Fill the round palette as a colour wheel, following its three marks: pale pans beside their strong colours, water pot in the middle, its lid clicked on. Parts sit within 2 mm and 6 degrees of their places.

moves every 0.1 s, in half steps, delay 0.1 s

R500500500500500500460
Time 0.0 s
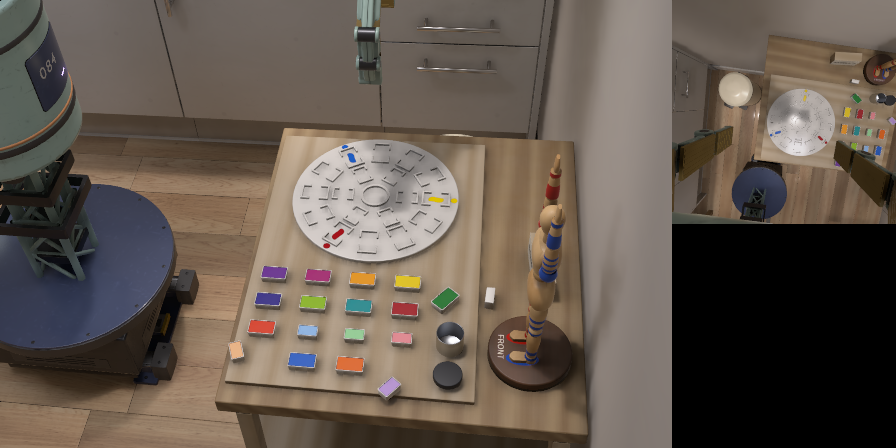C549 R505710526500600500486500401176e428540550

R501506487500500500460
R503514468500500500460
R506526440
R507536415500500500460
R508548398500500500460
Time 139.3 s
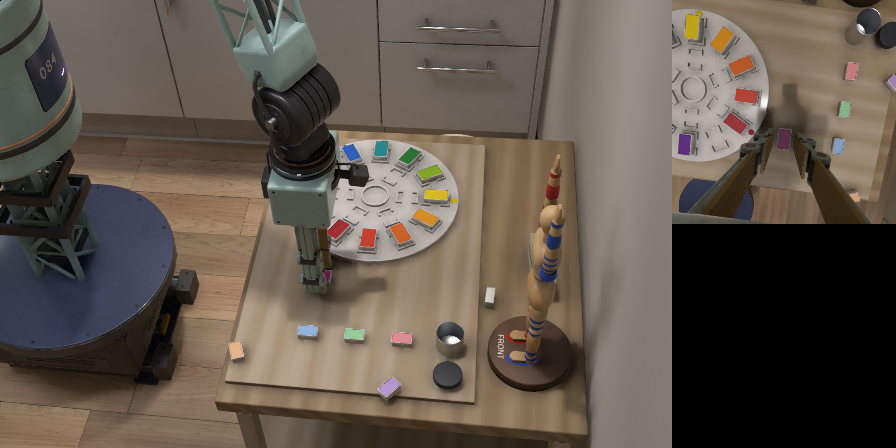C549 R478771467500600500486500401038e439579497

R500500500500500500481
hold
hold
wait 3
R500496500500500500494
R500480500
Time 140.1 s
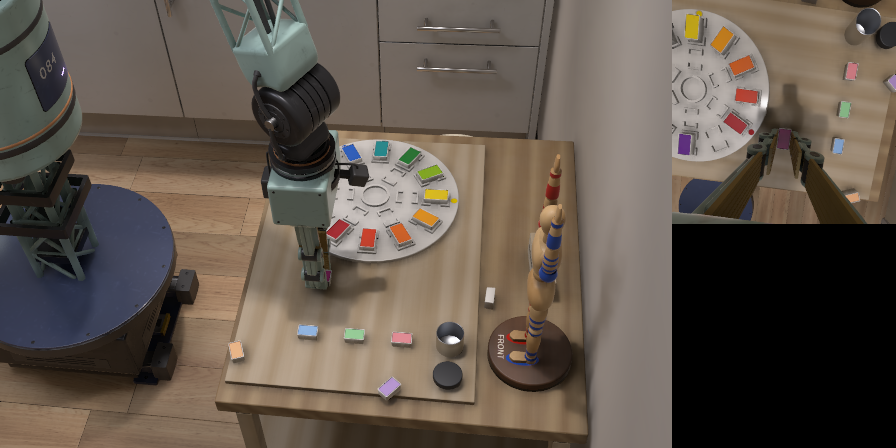C549 R478771467500600500486500401023e439579497

R501462504500498500500
R500460523500488500500
R499472548500478500500
R499482577501464502500
R500486600501454502500
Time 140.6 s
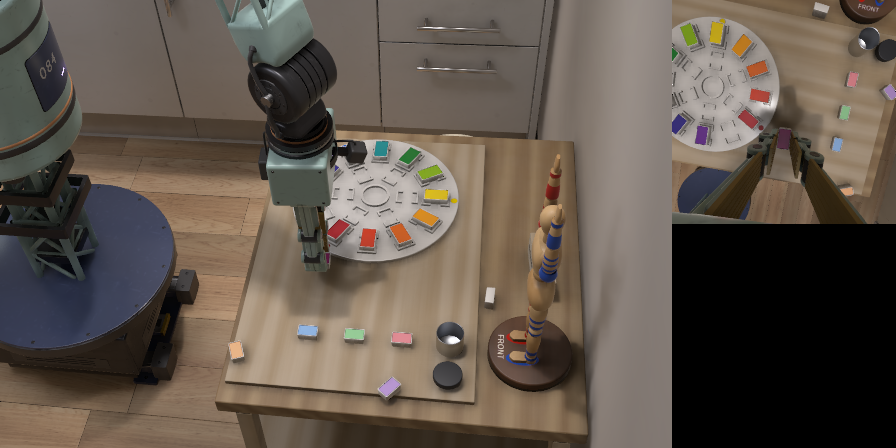C549 R478764472501600500494500400023e437572502

R501494604501452502500
R498498594502456501500
R498506571504466501500
R499510546504478501500
R500516521504490501500
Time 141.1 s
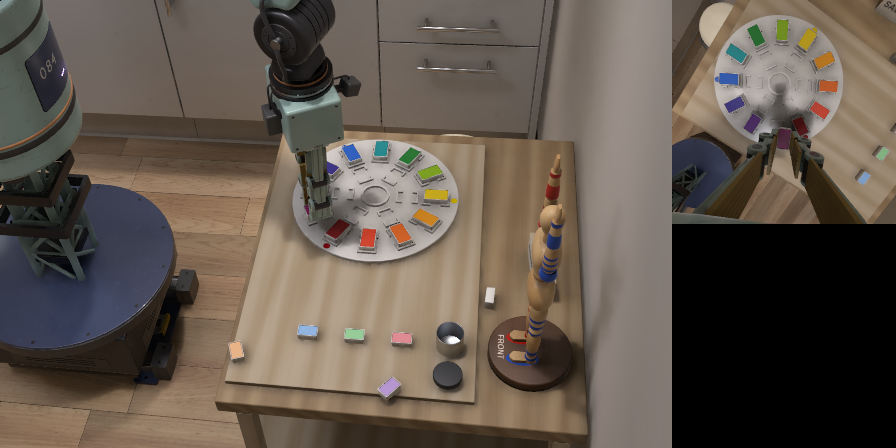C549 R478762497500600498533498406023e442567518

R500520506
R500518500
R501514498
hold
hold
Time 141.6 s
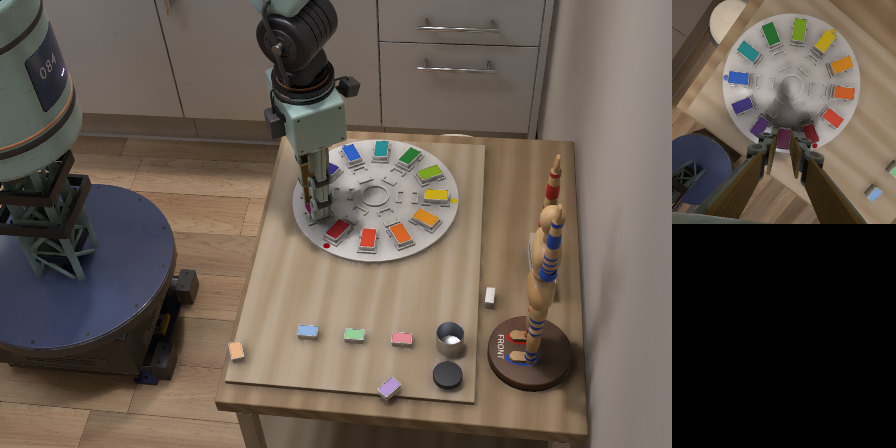C549 R478767499500600501537501407023e445570517

hold
hold
R500502500
R500504500
R500510500
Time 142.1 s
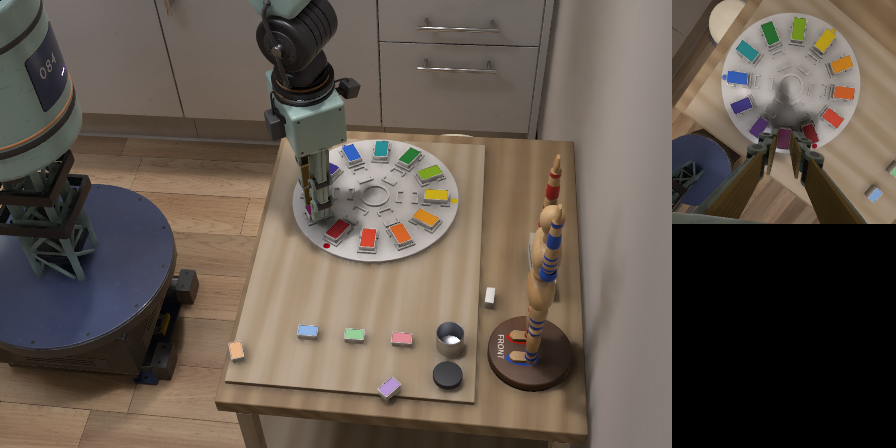C549 R478767499500600500537500407023e445570517

R500514500
hold
hold
hold
hold
R500500500500500500510
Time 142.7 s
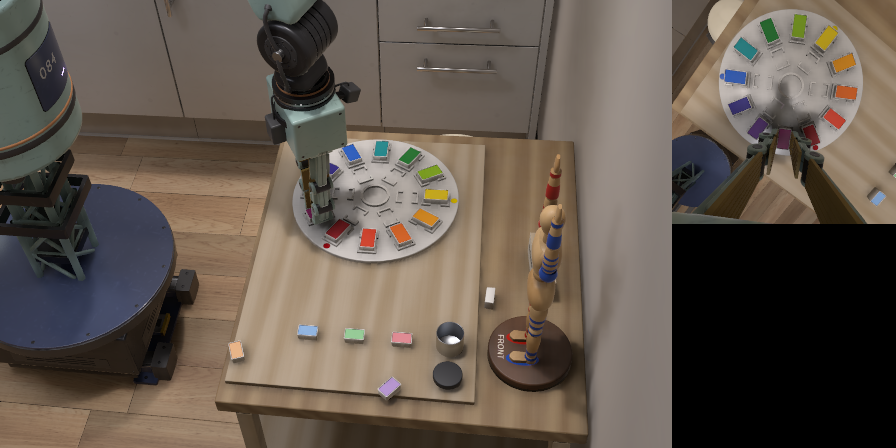C549 R478769499500600500537500407023e446572517

hold
hold
hold
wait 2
R500490500
R500474500
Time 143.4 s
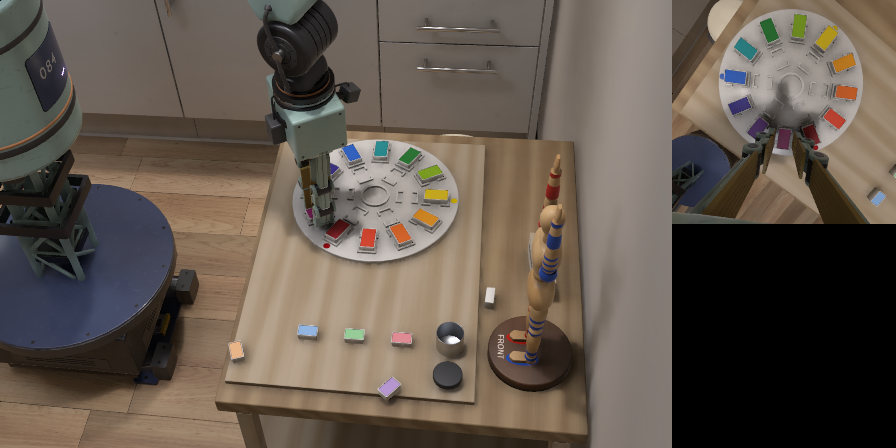C549 R478769499500600500537500407033e446572517

R505464490500502500500
R514470471500506500500
R528480444500512500500
R539484420500520500500
R549486403500524500500
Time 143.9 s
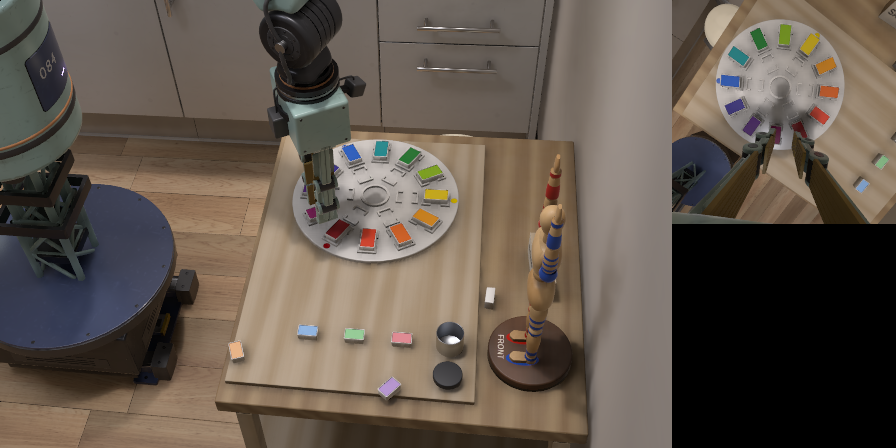C549 R480762495500600500534500406033e442568515

R553490395500526500500
R554494393498526501500
R554498391498526499500
R554504393497524497500
R552508393495524497500
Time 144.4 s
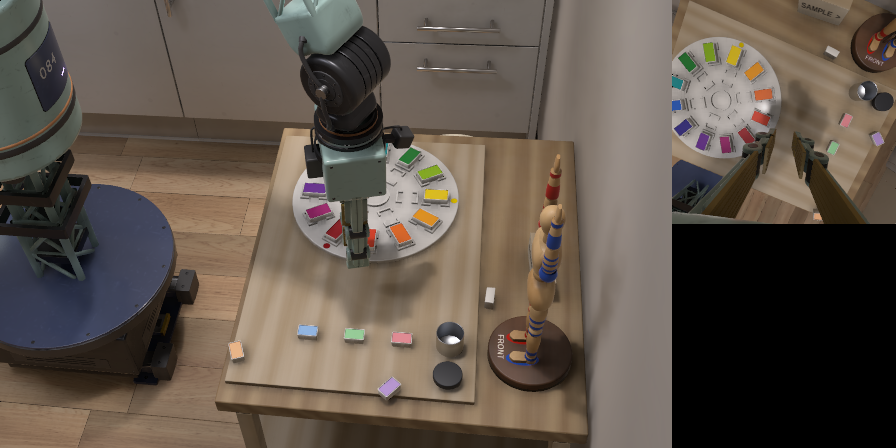C549 R495759466499600502510502400033e441577502

R550512400495524497500
R546518408495522497500
R537520425495518497500
R527522449495514497500
R516522470
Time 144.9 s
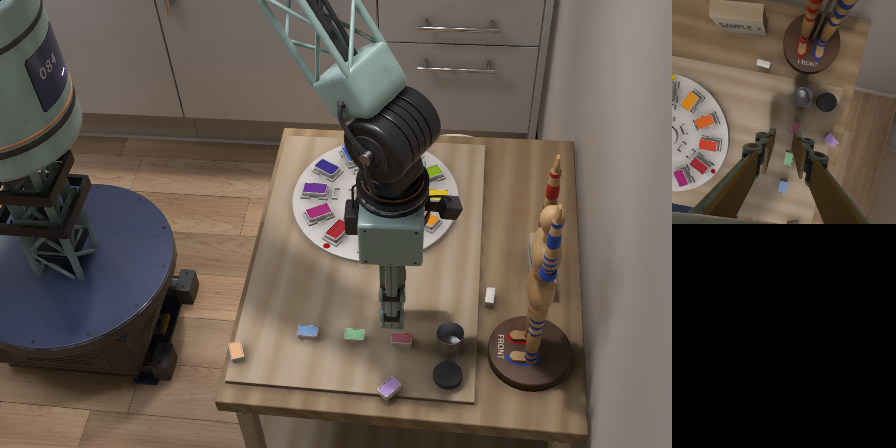C549 R506762442499600502491502400033e444593490

R507526488
R504520499497500497500
R501510502
hold
hold
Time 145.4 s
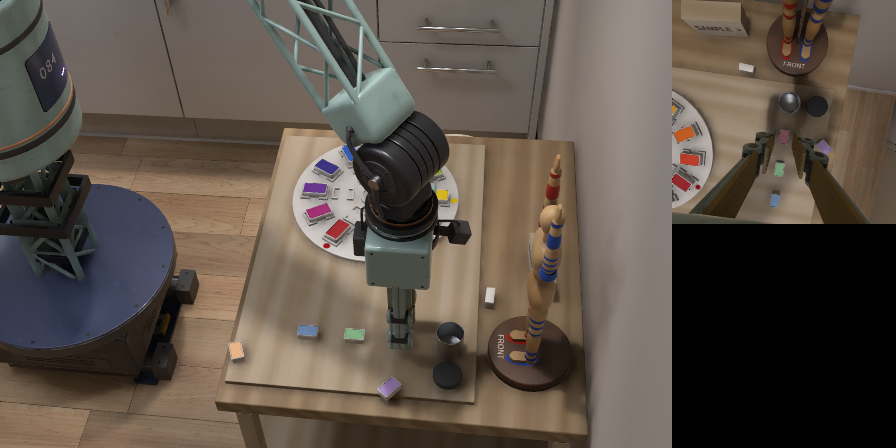C549 R509767437500600501486501401033e445599488

hold
R500510500
R500520500
R500522500
R500514500
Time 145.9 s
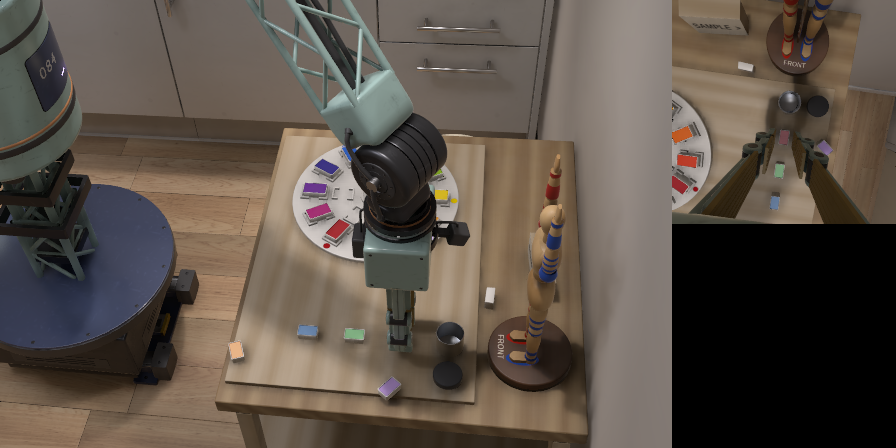C549 R509769437500600500486500401033e445600488

hold
hold
hold
R500500500500500500481
hold
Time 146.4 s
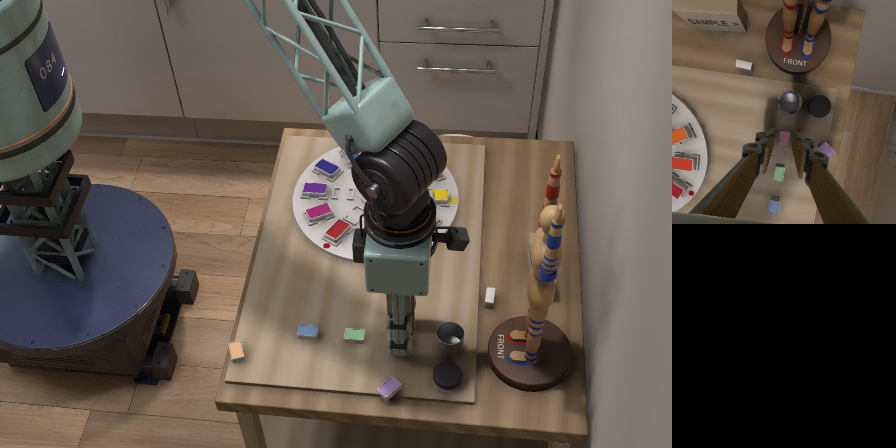C549 R509771437500600500486500401033e446601487

hold
hold
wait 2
R500496500500500500494
R500480500
R499462504500498500500
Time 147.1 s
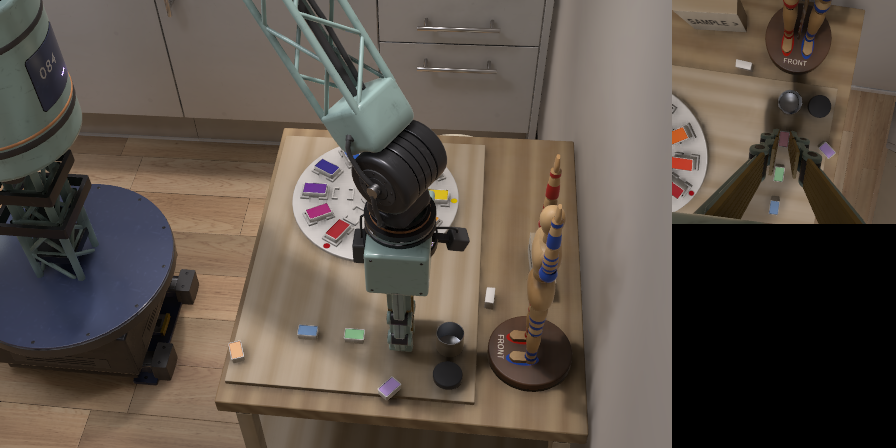C549 R509771437500600500486500401018e446601487

R493458525500488500500
R487468549501476502500
R480476583501460502500
R473480608501448502500
R467482624501442502500
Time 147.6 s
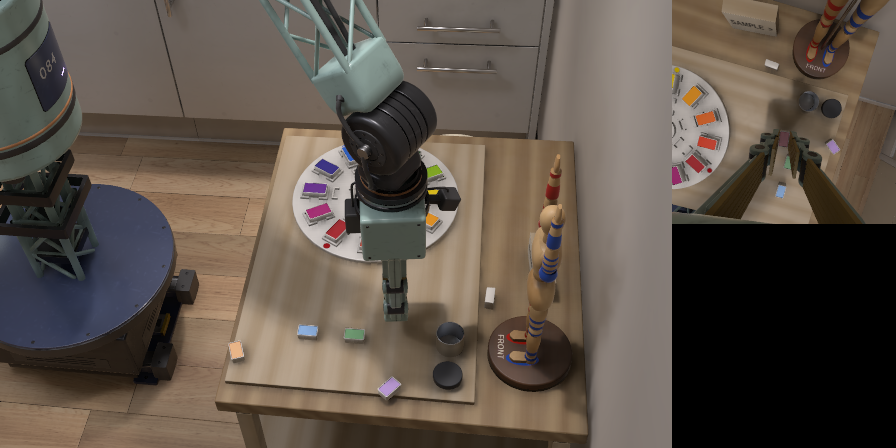C549 R507763444501600500499500400018e444589494

R466486628503438503500
R467494630503438503500
R468502628504438505500
R469508617504444505500
R472512600505450503500
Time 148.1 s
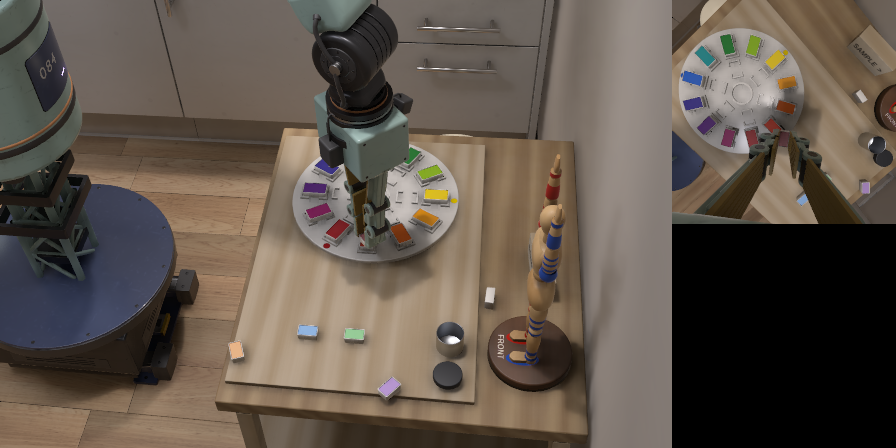C549 R499760477502600498552497414018e445574513

R478516575505464503500
R487518549505476503500
R495522524505488503500
R500524506
R500520500
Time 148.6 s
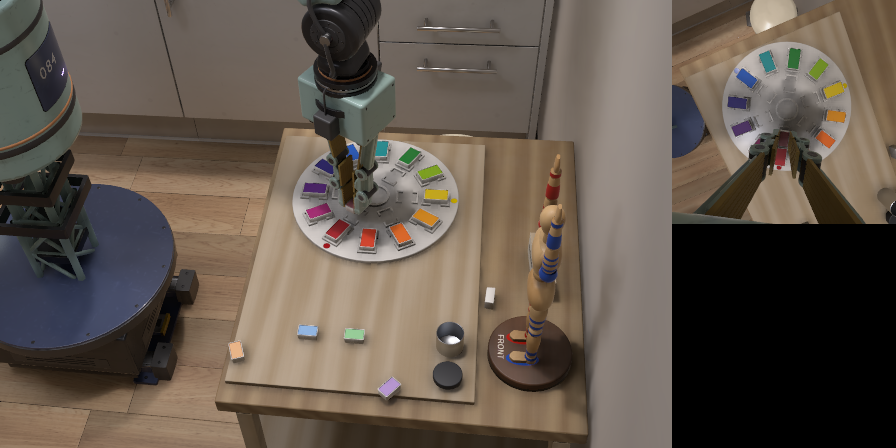C549 R493764498500600499579500438018e449572521

R499512498
R500504500
hold
hold
hold
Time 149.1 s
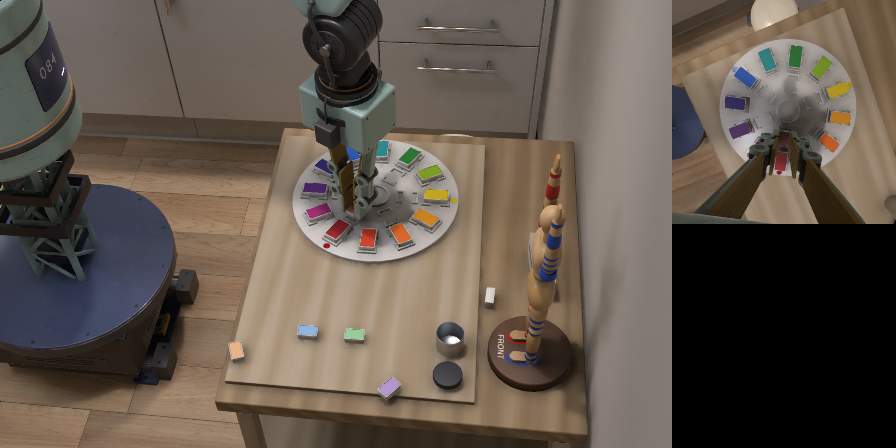C549 R493767498500600500579500438018e450575520

R500502500
R500504500
R500510500
R500512500
R502510499
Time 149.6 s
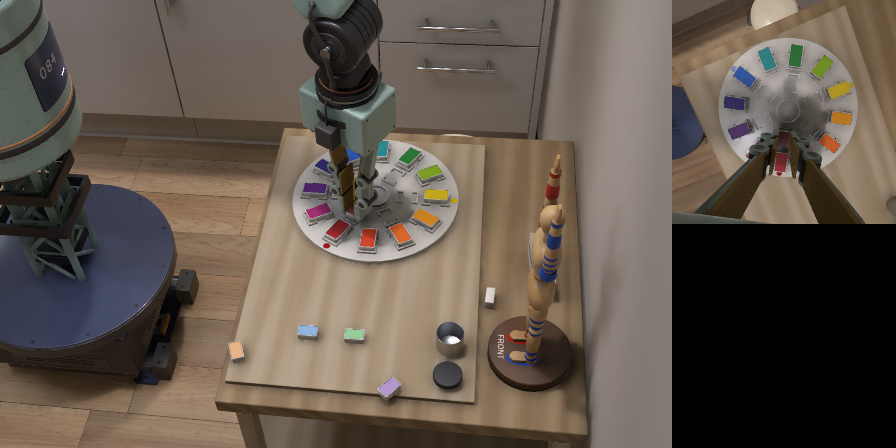C549 R493768499500600500579500438018e450576520

hold
hold
R498500501499500498500
hold
hold
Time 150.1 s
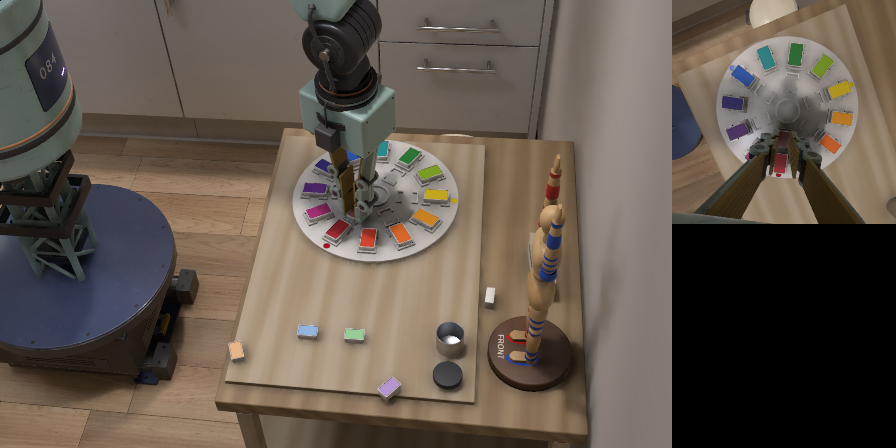C549 R493769498501600500579499438018e451576520

R502502499501500502515
hold
hold
hold
R498496501
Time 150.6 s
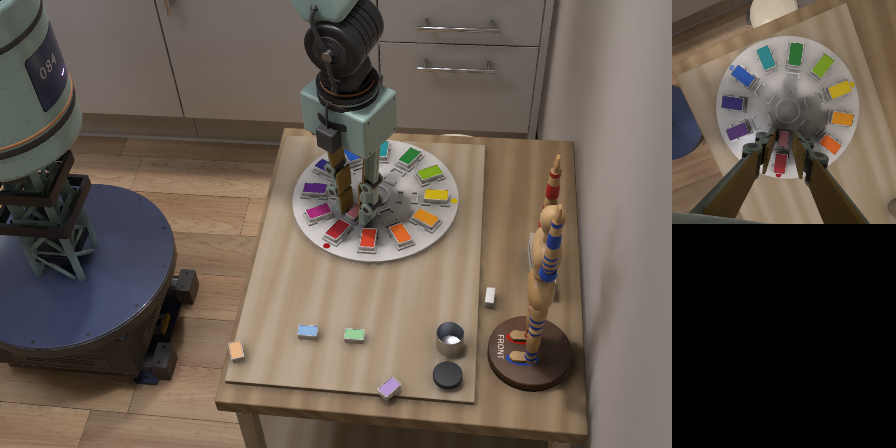C549 R494769498500600500579500438033e451577520

R500480500
R499466498500502500500
R492468486500512500500
R480480473500528500500
R466488454500546500500
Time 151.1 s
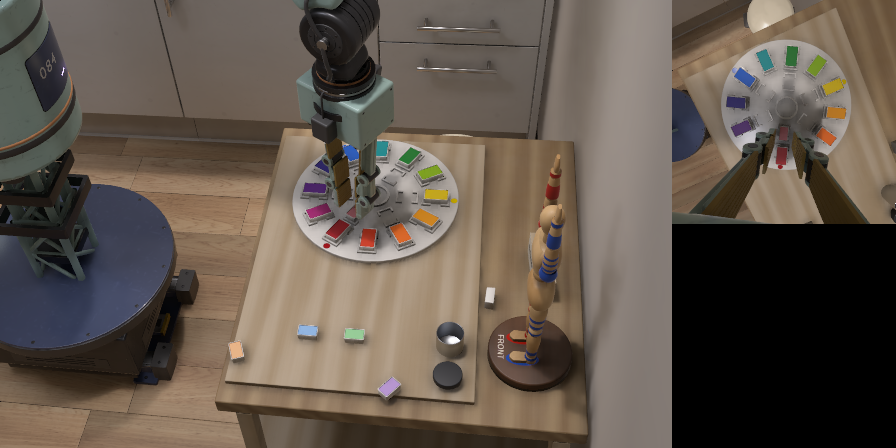C549 R492763497500600500575500433033e448572520

R458488439500560500500
R453488432500566500500
R451488431501568502500
R450490429501570502500
R450494427499570502500
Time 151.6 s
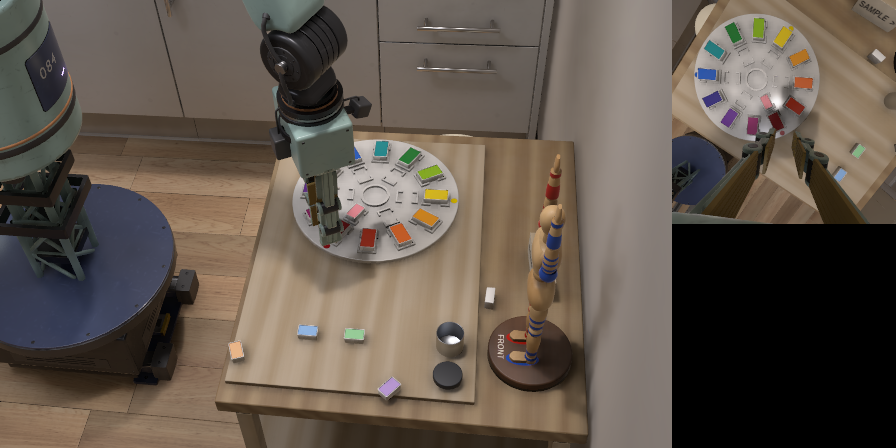C549 R481760480501600501526500403033e439569509

R450498429499570502500
R450498429498570501500
R450500429498570501500
R448502430499572502500
R450506429499570502500
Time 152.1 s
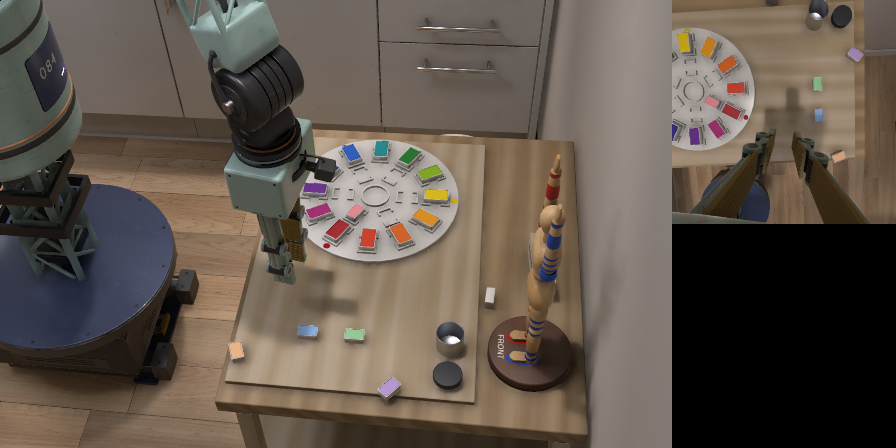C549 R468759463501600501467501406033e429569496

R450508429498570501500
R450508429498570501500
R453508430499568502500
R456512436499562502500
R461514445496554501500
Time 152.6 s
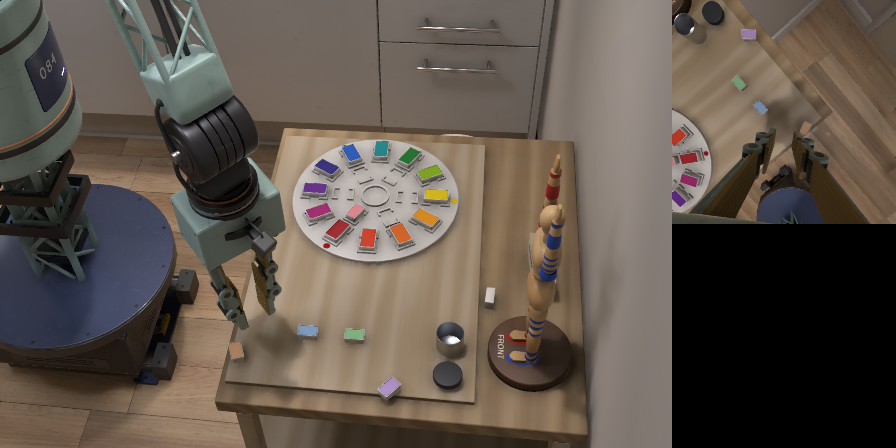C549 R454762442500600501413501451033e419572482

R471514458496542501500
R480514474498528501500
R490518488
R497522497
R501516502499500502500
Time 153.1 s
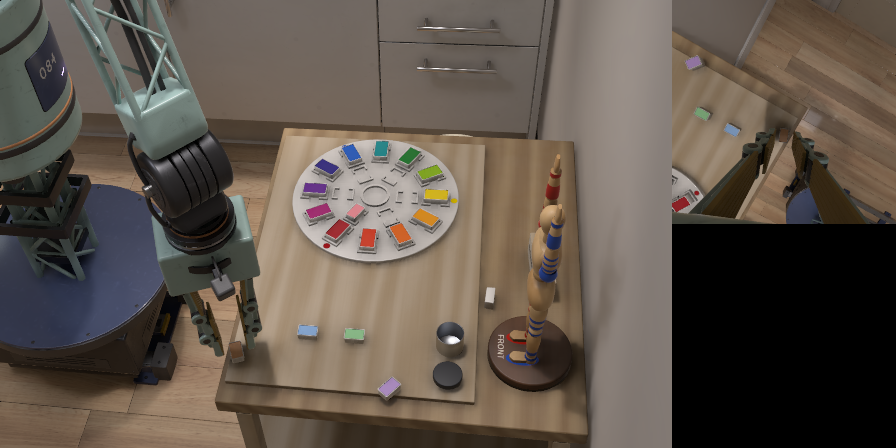C549 R448766434501600501403501477033e414576475

R500506500
R500500500498500501500
hold
R500500500
R500500500
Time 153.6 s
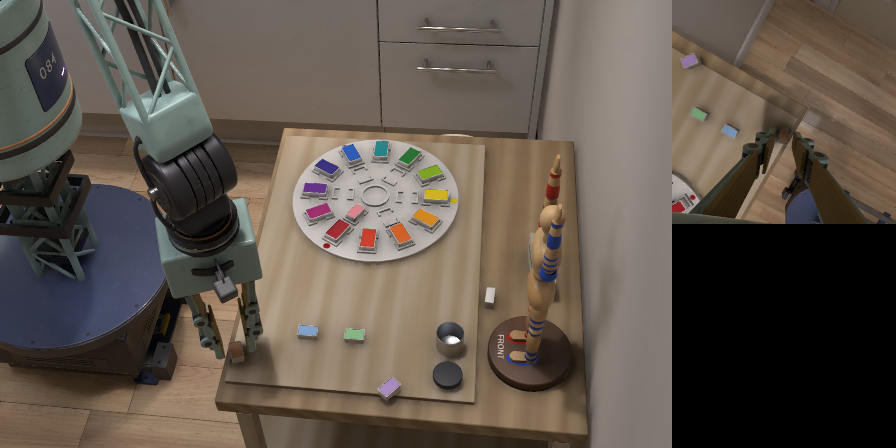C549 R448768434500600500403500477033e415577475

R500510500
R501518502
R500520500
R500512500
hold
R500502500
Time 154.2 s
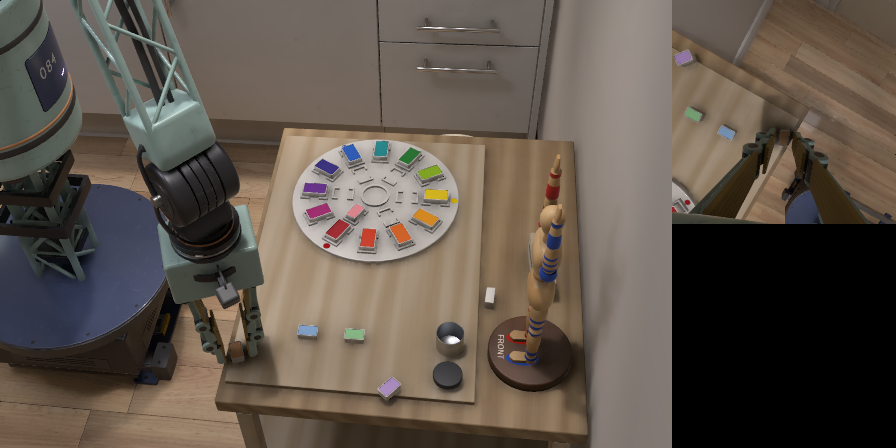C549 R448771434500600500403500477033e416580473

hold
hold
R500500500500500500481
hold
hold
hold
